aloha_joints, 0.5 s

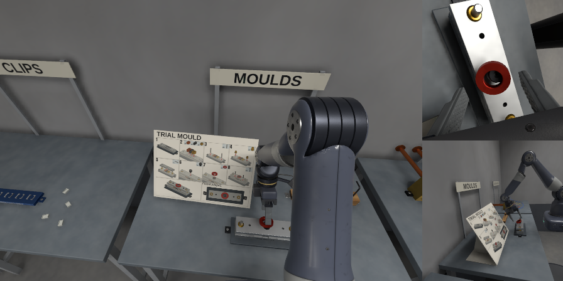R joints -12 48 92 -4 67 -83, 395 59 108, -44 -16 -89, -89 -10 45, 70. Torso joints 586. Base. Camera 21 173 796, 70 17 -69, 24 -97 0
[-0.217, 0.843, 1.614, -0.072, 1.164, -1.449, 0.63, 0.586, 0.000, 0.000, 0.000]

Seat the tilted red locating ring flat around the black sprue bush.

[-0.215, 0.856, 1.632, -0.074, 1.133, -1.448, 0.63, 0.586, 0.000, 0.000, 0.000]
